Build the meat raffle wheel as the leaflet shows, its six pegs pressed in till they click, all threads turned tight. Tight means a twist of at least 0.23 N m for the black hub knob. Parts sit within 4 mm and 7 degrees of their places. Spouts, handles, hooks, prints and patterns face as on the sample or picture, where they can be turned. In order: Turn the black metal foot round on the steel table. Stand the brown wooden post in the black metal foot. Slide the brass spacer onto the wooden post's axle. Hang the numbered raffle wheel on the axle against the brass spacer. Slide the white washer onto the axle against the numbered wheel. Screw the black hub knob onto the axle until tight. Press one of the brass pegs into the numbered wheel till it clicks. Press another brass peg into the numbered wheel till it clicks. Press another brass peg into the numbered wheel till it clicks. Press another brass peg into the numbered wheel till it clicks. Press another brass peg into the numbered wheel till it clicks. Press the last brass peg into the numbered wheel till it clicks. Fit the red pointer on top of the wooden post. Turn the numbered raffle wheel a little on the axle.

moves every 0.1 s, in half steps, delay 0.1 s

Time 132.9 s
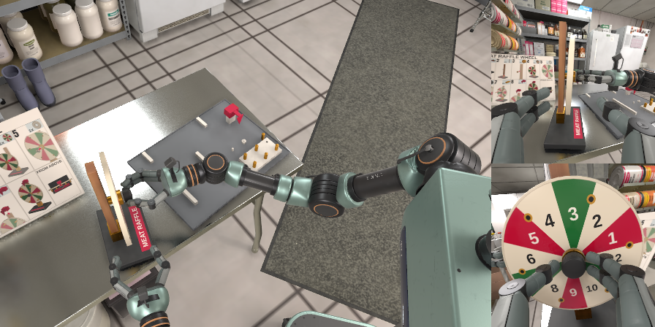C554 R444728386408500461461503592039t500471646i512527647m488528647e575726388 L454727342462504592592500538069t500544646i512458647m488458647e554729269

R550498519528500514500
R559496523528500514500
R555498522527500512500
R543498517523500509500
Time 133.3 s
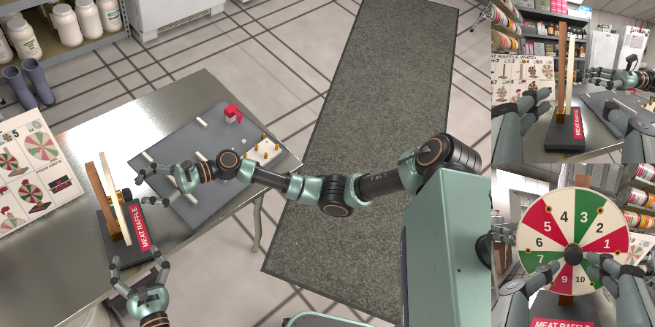C554 R454728390408500462463479590039t500472645i512527647m488528647e583730390 L454727342462503592592500538069t500544646i512458647m488458647e554729269

R522498507512500505500
R509498502
hold
hold
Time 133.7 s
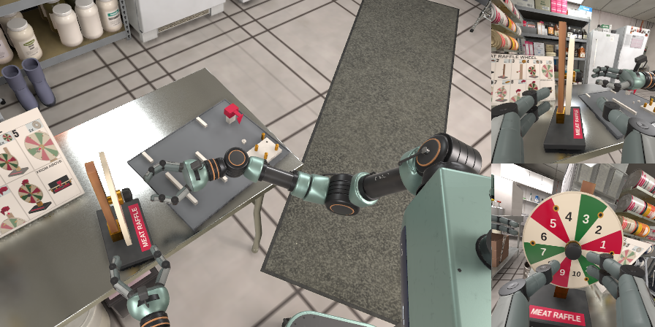C554 R458728391408500462463471588039t500472645i512527647m488528647e589732393 L454727342462504592592500538069t500544646i512458647m488458647e554729269

R507500504503498497500t500504500i500496500m500495499 L500502500502500501500t500496500i500504500m500504500
R515502511506498492500t500505500i500495500m500494499 L498506500505498503500t500489500i500512500m500512500
R528506524509496486500t500505500i500495500m500494500 L493514504510498506500t500489500
R539512534514496480500t500505500i500495500m500495500 L490522509514500507500t500488500i500512500m500512500
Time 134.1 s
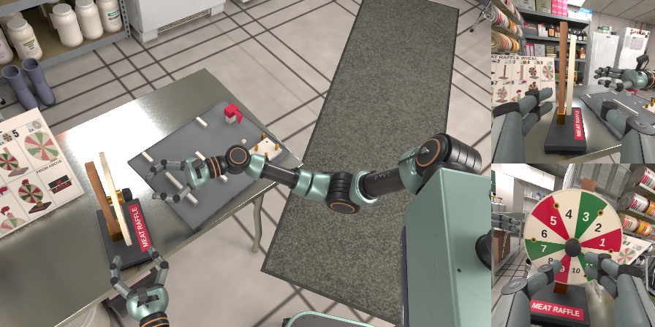C554 R459728393408504461461470587031t500475645i512524647m488524646e590732394 L453728342461501592592500539056t500538646i512464647m488464647e554728269

R547516544519494475500t500502500i500499500m500499500 L487522513514500507500t500498499i500502499m500502499
R553520549520492471500t500506498i500495499m500496499 L485516516512498507500t500493498i500505499m500505499
R554518553521492468500t500502500i500498500m500498500 L488508519t500497500i500502500m500502500
R555520551521492468500t500506498i500495499m500495499 L491500521t500493499i500505499m500505499
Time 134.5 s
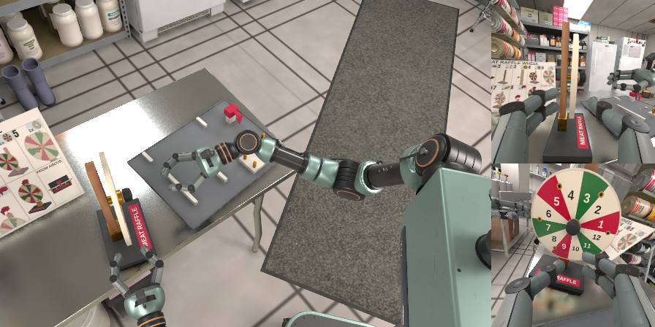C554 R469733402413526459452468581022t500480645i512520646m488520646e596730404 L450732345461490592592501539041t500529645i512471646m488471646e550725271

R555520551523492468500t500501500i500499500m500499500 L491494523t500498500i500502500m500502500
R557520550523492468500t500498501i500501501m500501501 L491494523t500497500i500502500m500502500
R553518549522492470500i500502501m500502501 L493496522t500493498i500506499m500506499
R555520551521492468500 L494496518t500499500i500501500m500501500
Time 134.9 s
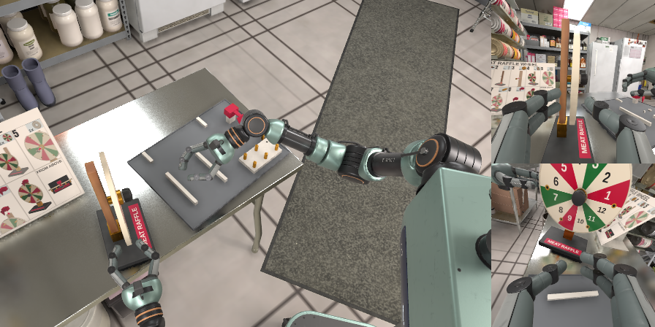C554 R481738413424551460440468573020t500481645i512519646m488519647e600726414 L448732350461490592592501539033t500525645i512474646m488475646e547722274

R553520551521492468500 L495496512502500500500t500495499i500504499m500504499
R553518549521492468500 L497496507t500503501i500499501m500499501
R553520549523492468500 Lt500503501
R554520547524492470500
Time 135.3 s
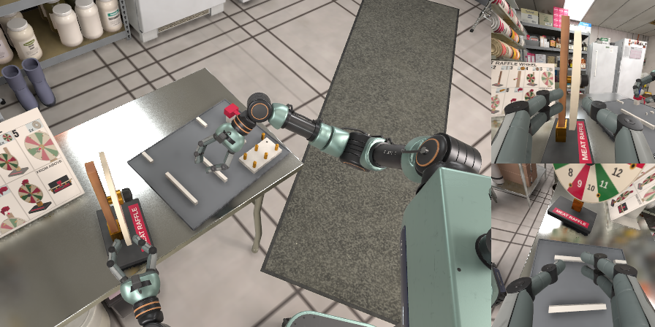C554 R490743422438570465431471566022t500480645i512519647m488519647e602721422 L447732353461490591592501539027t500522644i512478646m488478646e544719276

R555520549524492470500
R555520549521492468500
R553520549521492468500
R552522547521492468500
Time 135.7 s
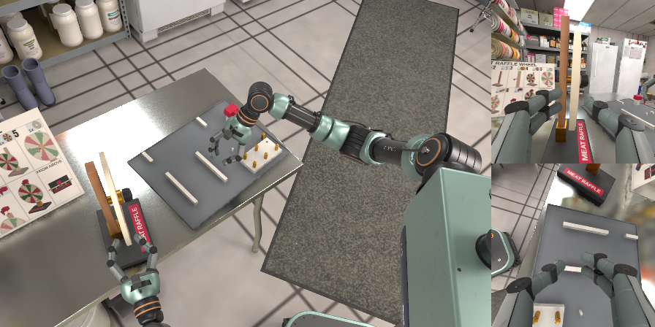C554 R503748434459588475420479557022t500480645i512519647m488519647e601717425 L447731353461490591592501539032t500525645i512476647m488476647e544719276

R552522547523492468500
R552522547523492468500
R552522547524492470500
R551526543522494470500
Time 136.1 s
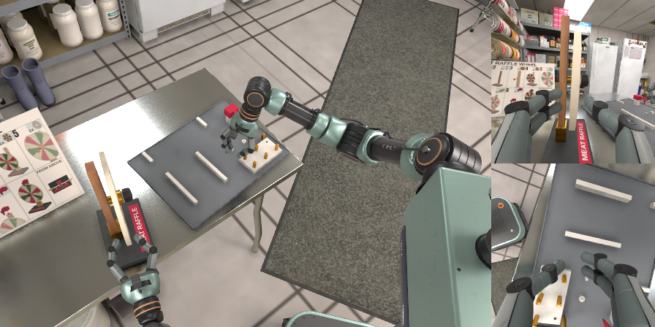C554 R513753444479597486415488551022t500480645i512519647m488519647e598716426 L447732353461490591592501539032t500525645i512476647m488476647e544719276

R544530537519494475500
R534536529514496480500
R521542518509496488500
R512542507504498493500
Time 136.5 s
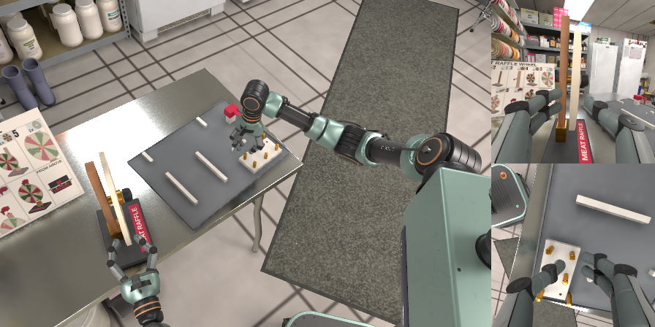C554 R522760452497600498411498546022t500480645i512519647m488519647e597717425 L447732353461490591592501539032t500525645i512476647m488476647e544719276

R506536501
R504526499502500500500
R501518498
R501508498
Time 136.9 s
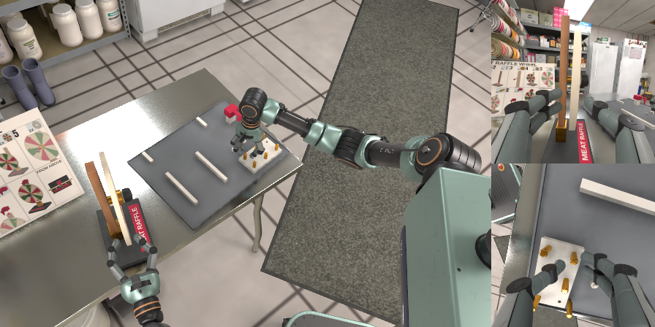C554 R524768453500600500411500545022t500480645i512519647m488519647e597718422 L447732353461490591592501539032t500525645i512476647m488476647e544719276

R501502498
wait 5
L503496497
hold
L503496497
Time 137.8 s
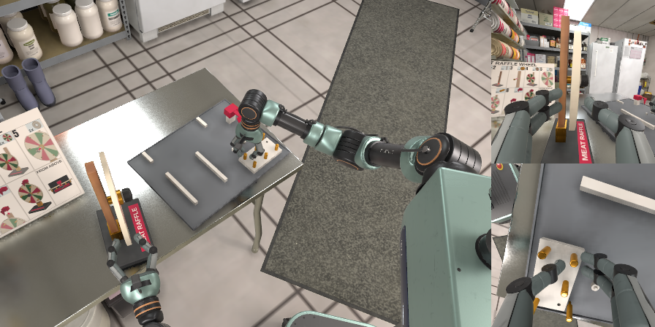C554 R524769453500600500411500545022t500480645i512519647m488519647e597719422 L447731353461490591592501539032t500525645i512476647m488476647e544719276

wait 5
R500496498t500505500i500495500m500494500 Lt500495500i500505500m500505500
hold
Rt500505500i500494500m500494500 Li500505500m500505500
Rt500505500i500494500m500494500 Lt500495500i500505500m500505500
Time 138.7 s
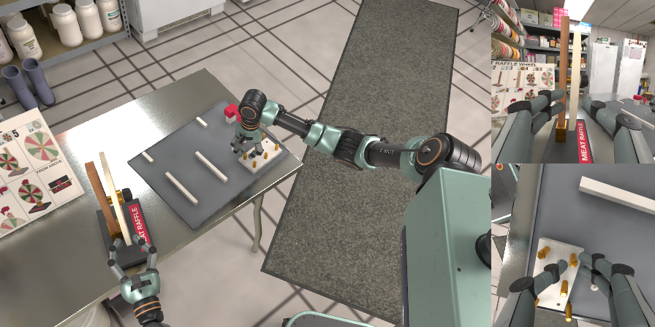C554 R523769453500600500411500545014t500484645i512516647m488515647e596719422 L447731353461490591592501539024t500521645i512480647m488480647e544719276

Rt500505500i500494500m500494500 L503496497i500505500m500505500
Rt500505500i500494500m500494500 Lt500496500i500505500m500505500
Rt500501500i500499500m500494500 Lt500496500i500505500m500505500
Rt500503499i500497499m500498499 Lt500496500i500505500m500505500
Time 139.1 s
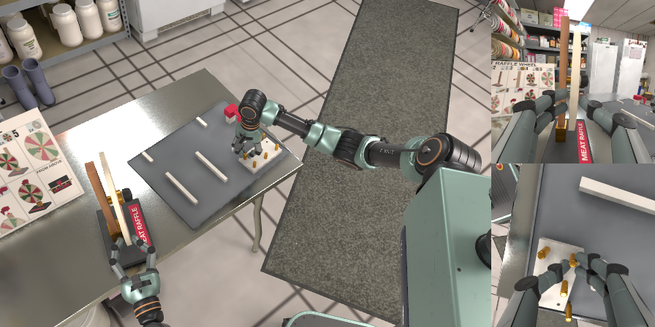C554 R523769453500600500411500545004t500488646i512511648m488509647e596719422 L447731353461490591592501539014t500516645i512485647m488485647e544720276

Rt500507497i500493497m500496498 Lt500496500i500505500m500505500
Rt500512494i500489495m500493496 Lt500501500i500506500m500503500
R501496498t500512494i500488495m500493496 Lt500497499i500503499m500503499
R501492498t500512495i500487495m500494497 L501496498498500500500t500491496i500505497m500506497
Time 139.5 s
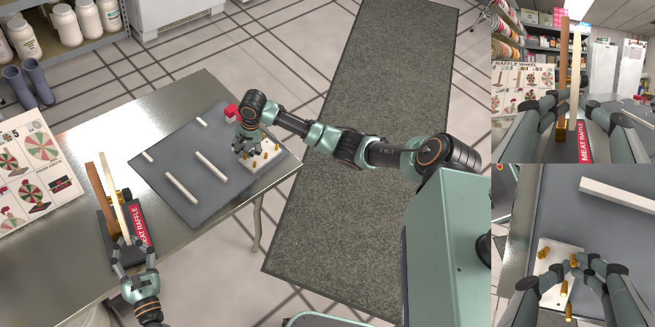C554 R523769453500600500411500545000t500491645i512511647m488503644e596719422 L447731353461490591592501539010t500516646i512489647m488489647e544720276

R501486498t500510496 Lt500486494i500508496m500508496
R501478498i500486494 L503492497498500499500t500486494m500509496
R499466494501500504500 L503486497493500497500i500509496
R495456487499500506500 L503482497488500495500
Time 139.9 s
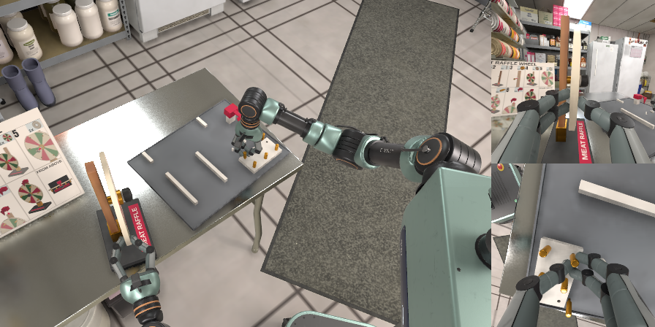C554 R523767453500600500411500545000t500491645i512512648m488501643e596718422 L447731353461491592592501539007t500513645i512489647m488489646e545720276

R485450473497498513500 L503474497484500493500
R474452459494496520500 L503470497479500491500
R462454445494494528500 L502466500477500491500
R453458433491494533500 L500466500475500489500
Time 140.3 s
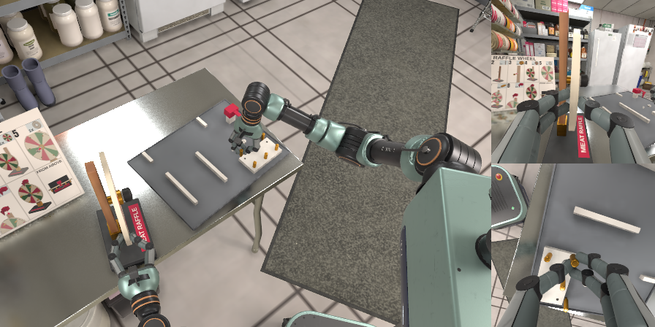C554 R519757448489599498411491544000t500491645i512512647m488501643e598718424 L447726353461505592592501539007t500513645i512489646m488489646e547721276

R450460426490494535500 L500466502475500489500
R449460424490494537500 L500466502477500489500
R446458420491492539500 L499468504477500489500
R444458419491492539500 L499468504477500491500
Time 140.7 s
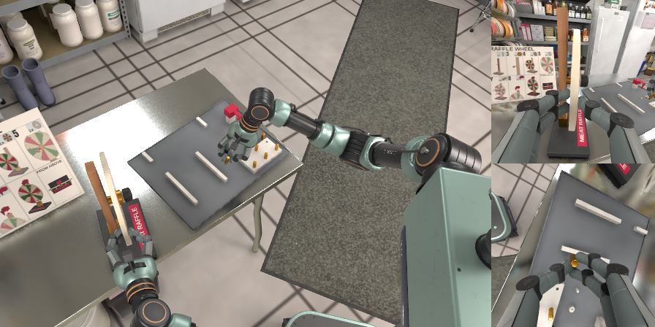C554 R507749433465593491414471541000t500491645i512512647m488501643e601720422 L447721354462524589592501539007t500513645i512489646m488489646e545719279

R444458419490492537500 L497466507477502491500
R444458419490494537500 L497470507477502489500
R444458419491494539500 L497472507477500491500
R446460420491492539500i500485493 L499476506480500492500
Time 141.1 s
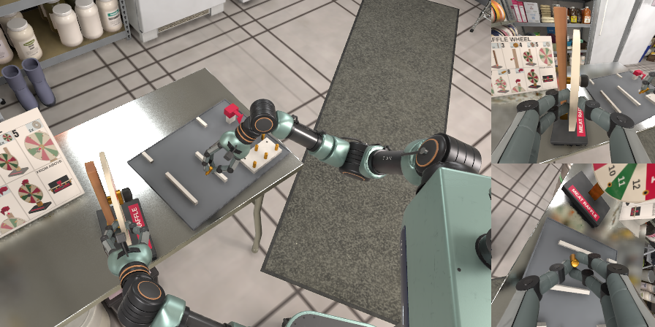C554 R496742419445582484420454539000t500491645i512512647m488501643e601725416 L446716355464539585592501538007t500513645i512489646m488489646e541713282

R449462424490492537500 L501482504486500495500
R452464425490492537500 L500486502491500496500
R452464425490494537500
R454464427491494539500
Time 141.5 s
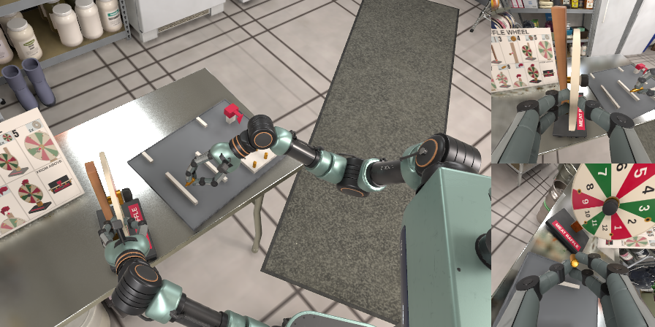C554 R483733401424561475435435539000t500491645i512511647m488501643e599730406 L445712357466550579592502539007t500513645i512489646m488489646e538708285

R455464431491494539500
R455466432491492539500
R458466436490492537500
R458468436490494537500
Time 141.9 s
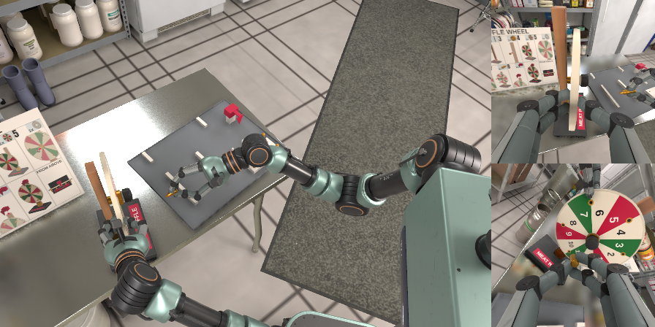C554 R472726387413537468453422541000t500491645i512511647m488501643e597734394 L445712357466550579592502538007t500513645i512489646m488489646e537708286

R461468439491494539500
R464470443490494537500
R468476452491496531500
R470480460494496526500
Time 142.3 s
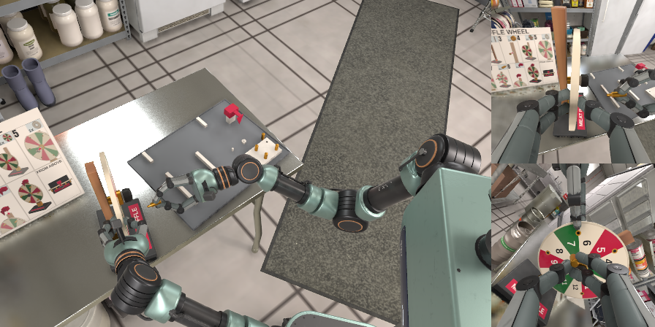C554 R464719375408511463472415545000t500491645i512511647m488501643e593736382 L445712357466550579592502539007t500513645i512489646m488489646e537708286

R477486471498496517500
R481492480498498509500
R487494489
R492496494
